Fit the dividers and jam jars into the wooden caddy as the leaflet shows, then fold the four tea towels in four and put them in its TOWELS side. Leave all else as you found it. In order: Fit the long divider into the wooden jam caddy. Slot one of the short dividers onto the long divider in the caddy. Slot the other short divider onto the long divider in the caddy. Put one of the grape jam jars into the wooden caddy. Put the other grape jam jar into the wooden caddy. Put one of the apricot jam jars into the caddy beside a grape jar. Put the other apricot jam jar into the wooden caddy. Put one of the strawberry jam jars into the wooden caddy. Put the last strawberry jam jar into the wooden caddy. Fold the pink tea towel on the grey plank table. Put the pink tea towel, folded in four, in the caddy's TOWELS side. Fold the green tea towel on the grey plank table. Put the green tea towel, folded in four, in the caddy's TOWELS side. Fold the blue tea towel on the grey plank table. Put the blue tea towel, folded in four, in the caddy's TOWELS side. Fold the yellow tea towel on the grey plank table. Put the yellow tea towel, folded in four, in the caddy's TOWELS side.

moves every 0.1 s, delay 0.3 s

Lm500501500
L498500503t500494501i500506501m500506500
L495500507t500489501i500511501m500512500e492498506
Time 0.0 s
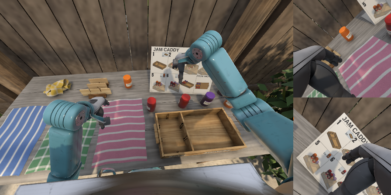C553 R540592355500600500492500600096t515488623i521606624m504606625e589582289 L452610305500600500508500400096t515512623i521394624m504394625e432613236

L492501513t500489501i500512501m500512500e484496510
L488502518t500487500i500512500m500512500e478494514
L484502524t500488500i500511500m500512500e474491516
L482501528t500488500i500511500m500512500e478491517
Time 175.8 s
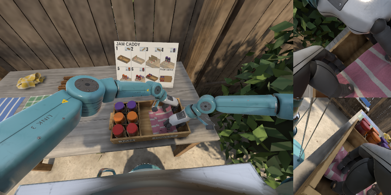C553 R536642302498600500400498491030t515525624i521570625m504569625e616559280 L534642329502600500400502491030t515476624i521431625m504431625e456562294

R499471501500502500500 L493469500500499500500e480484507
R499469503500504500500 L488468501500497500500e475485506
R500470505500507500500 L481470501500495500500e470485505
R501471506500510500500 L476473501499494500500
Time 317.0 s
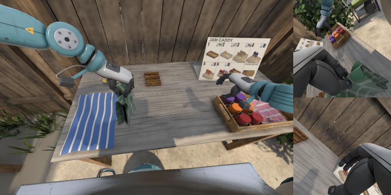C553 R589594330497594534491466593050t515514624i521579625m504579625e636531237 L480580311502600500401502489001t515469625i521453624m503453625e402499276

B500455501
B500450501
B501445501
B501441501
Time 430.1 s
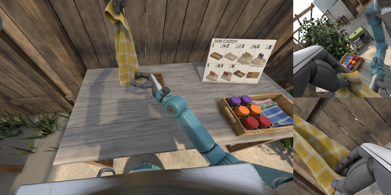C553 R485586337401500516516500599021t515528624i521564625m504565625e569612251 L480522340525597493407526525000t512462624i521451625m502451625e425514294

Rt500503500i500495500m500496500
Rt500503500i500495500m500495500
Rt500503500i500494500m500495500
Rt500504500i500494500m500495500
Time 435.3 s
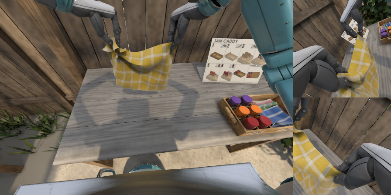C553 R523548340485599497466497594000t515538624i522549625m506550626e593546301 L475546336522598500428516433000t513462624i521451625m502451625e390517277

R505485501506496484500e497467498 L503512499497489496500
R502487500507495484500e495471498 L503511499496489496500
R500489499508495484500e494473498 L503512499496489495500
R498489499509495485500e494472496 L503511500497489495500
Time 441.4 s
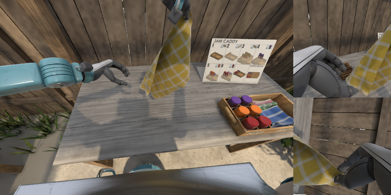C553 R527527342560567543442500582000t514539624i522549625m506552627e583504296 L477580332575566502496507400040t515481624i521426625m504425625e379542269

L508524497501492485500
L509524497502492485500
L509524497502492485500e520556474
L509525498501492485500
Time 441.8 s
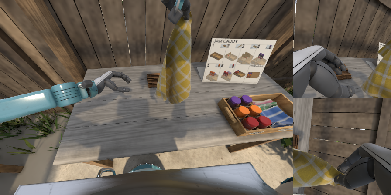C553 R527527342560567543442500582000t514539624i522549625m506552627e584504296 L479589331588547508506506400040t515481624i521426625m504425625e378562262

L510524498501492485500
L510525497501491485500
L509524497502492485500
L507521497501493487500
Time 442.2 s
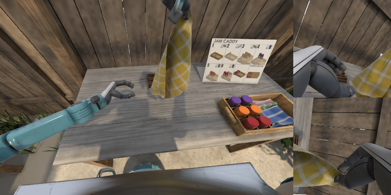C553 R527527342560567543442500582000t514539624i522549625m506552627e584504296 L483598330594527519518505402040t515481624i521426625m504425625e386584252

L506517498501494490500
L505512499501495493500
L503508499500497495500
hold
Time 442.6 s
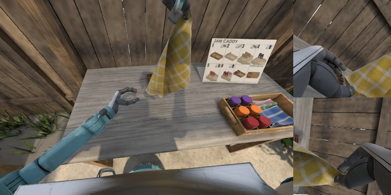C553 R527527342560567543442500582000t514539624i522549625m506552627e583504296 L486607330595507530530502404040t515481624i521426625m504425625e403604236

hold
L500500500
hold
hold
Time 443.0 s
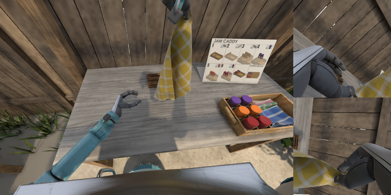C553 R527527342561567543442500582000t514539624i522549625m506552627e583504296 L488610329594500534534500406040t515481624i521426625m504425625e413609230

hold
hold
hold
hold
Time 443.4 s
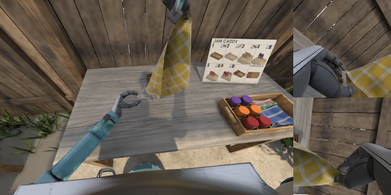C553 R527527342561567543442500582000t514539624i522549625m506552627e583504296 L488610329594500534534500406040t515481624i521426625m504425625e413609230

hold
hold
hold
hold
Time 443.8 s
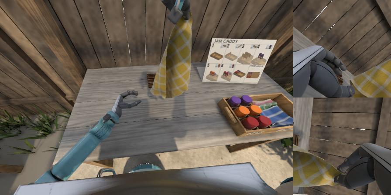C553 R527527342561567543442500582000t514539624i522549625m506552627e583504296 L488610329594500534534500406040t515481624i521426625m504425625e413609230

hold
hold
hold
hold
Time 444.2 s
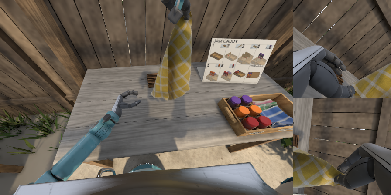C553 R527527342561567543442500582000t514539624i522549625m506552627e583504296 L488610329594500534534500406040t515481624i521426625m504425625e413609230

hold
hold
hold
hold
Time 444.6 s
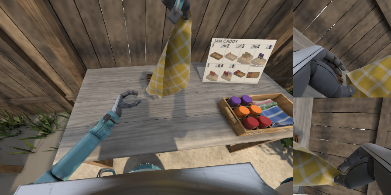C553 R527527342561567543442500582000t514539624i522549625m506552627e583504296 L488610329594500534534500406040t515481624i521426625m504425625e413609230

hold
hold
hold
hold
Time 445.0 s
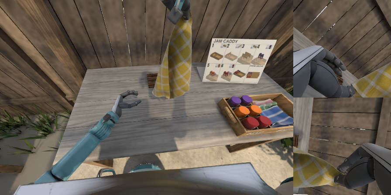C553 R527527342561567543442500582000t514539624i522549625m506552627e583504296 L488610329594500534534500406040t515481624i521426625m504425625e413609230

hold
hold
hold
hold
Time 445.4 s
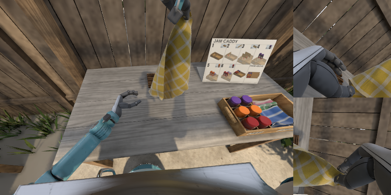C553 R527527342561567543442500582000t514539624i522549625m506552627e583504296 L488610329594500534534500406040t515481624i521426625m504425625e413609230

hold
hold
hold
hold
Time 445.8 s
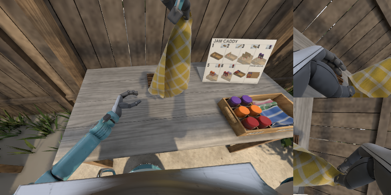C553 R527527342561567543442500582000t514539624i522549625m506552627e583504296 L488610329594500534534500406040t515481624i521426625m504425625e413609230

hold
hold
hold
hold
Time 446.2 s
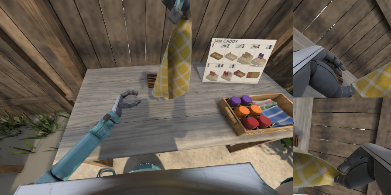C553 R527527342561567543442500582000t514539624i522549625m506552627e583504296 L488610329594500534534500406040t515481624i521426625m504425625e413609230

hold
hold
hold
hold
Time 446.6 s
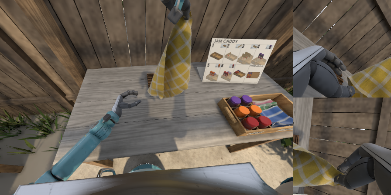C553 R527527342561567543442500582000t514539624i522549625m506552627e583504296 L488610329594500534534500406040t515481624i521426625m504425625e413609230

hold
hold
hold
hold
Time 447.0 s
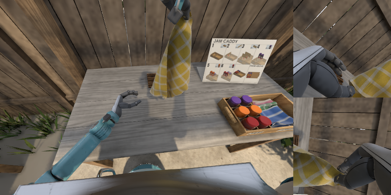C553 R527527342561567543442500582000t514539624i522549625m506552627e583504296 L488610329594500534534500406040t515481624i521426625m504425625e413609230

hold
hold
hold
hold
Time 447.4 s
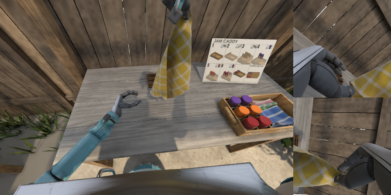C553 R527527342561567543442500582000t514539624i522549625m506552627e583504296 L488610329594500534534500406040t515481624i521426625m504425625e413609230

hold
hold
hold
hold
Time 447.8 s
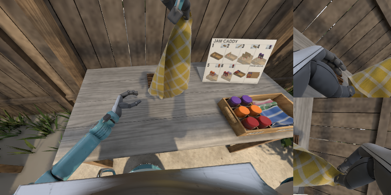C553 R527527342561567543442500582000t514539624i522549625m506552627e583504296 L488610329594500534534500406040t515481624i521426625m504425625e413609230

hold
hold
hold
hold
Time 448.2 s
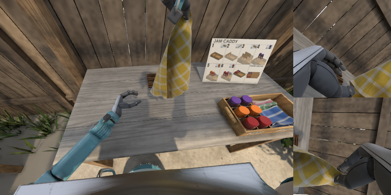C553 R527527342561567543442500582000t514539624i522549625m506552627e583504296 L488610329594500534534500406040t515481624i521426625m504425625e413609230

hold
hold
hold
hold
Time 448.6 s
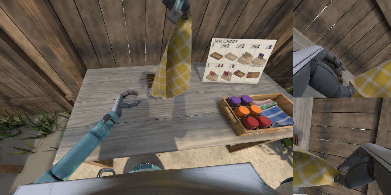C553 R527527342561567543442500582000t514539624i522549625m506552627e583504296 L488610329594500534534500406040t515481624i521426625m504425625e413609230

hold
hold
hold
hold
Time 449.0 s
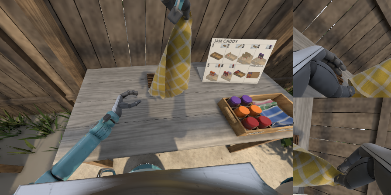C553 R527527342561567543442500582000t514539624i522549625m506552627e583504296 L488610329594500534534500406040t515481624i521426625m504425625e413609230

hold
hold
hold
hold
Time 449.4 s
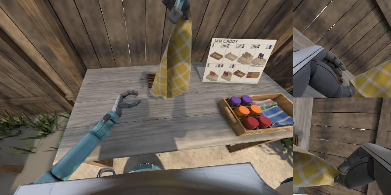C553 R527527342561567543442500582000t514539624i522549625m506552627e583504296 L488610329594500534534500406040t515481624i521426625m504425625e413609230

hold
hold
hold
hold
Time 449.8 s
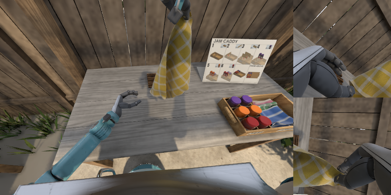C553 R527527342561567543442500582000t514539624i522549625m506552627e583504296 L488610329594500534534500406040t515481624i521426625m504425625e413609230

hold
hold
hold
hold
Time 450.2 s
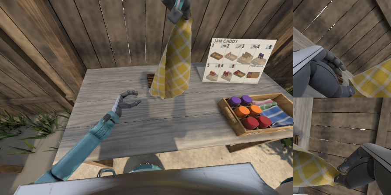C553 R527527342561567543442500582000t514539624i522549625m506552627e583504296 L488610329594500534534500406040t515481624i521426625m504425625e413609230

hold
hold
hold
hold
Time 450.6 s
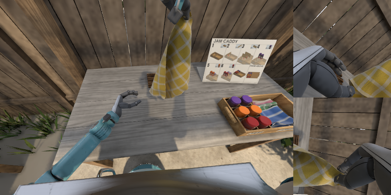C553 R527527342561567543442500582000t514539624i522549625m506552627e583504296 L488610329594500534534500406040t515481624i521426625m504425625e413609230

hold
hold
hold
hold
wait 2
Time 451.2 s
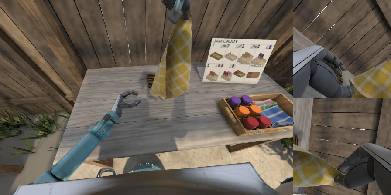C553 R527527342561567543442500582000t514539624i522549625m506552627e583504296 L488610329594500534534500406040t515481624i521426625m504425625e413609230

R500500500500501500500
R499500500500502500500
R499500499501504501500e495492497
R498500499501508501500e491486495
R498500499500510502500e487483494
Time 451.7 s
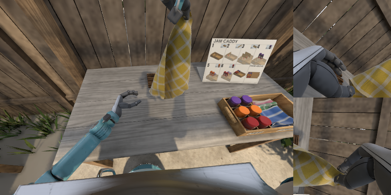C553 R527527342561567542443500582000t514539624i522549625m506552627e583504296 L488610329594500534534500406040t515481624i521426625m504425625e413609230

R497500499500512502500e484483494 L500500500
R497500499500514503500e482484494
R497500498500515503500e479484494
R497500498500515503500e480485494
